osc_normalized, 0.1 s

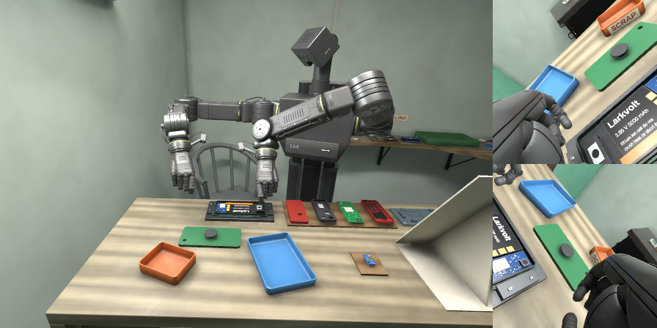R 505 -302 71, 0 0 -100, 78 63 -1, 7, tips 14 25 90, 15 53 91, 5 36 63, -8 33 56, -18 33 50. L 436 -105 51, 1 -1 -100, -95 -32 0, 27, tips 13 -12 91, 13 -66 91, 5 -37 62, -8 -34 55, -18 -33 50. Base. Camera 1083 74 441, -87 -30 -38, -34 94 2

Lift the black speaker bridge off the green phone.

[0.000, 0.000, 0.000, 0.000, 0.000, 0.000, 0.82, 0.000, 0.000, 0.000, 0.000, 0.000, 0.000, 0.000, 0.000, 0.000, 0.000, 0.000, 0.000, 0.000, 0.000, 0.000, 0.000, 0.000, 0.000, 0.000, 0.000, 0.000, 0.33, 0.000, 0.000, 0.000, 0.000, 0.000, 0.000, 0.000, 0.000, 0.000, 0.000, 0.000, 0.000, 0.000, 0.000, 0.000, 0.000, 0.000, 0.000]
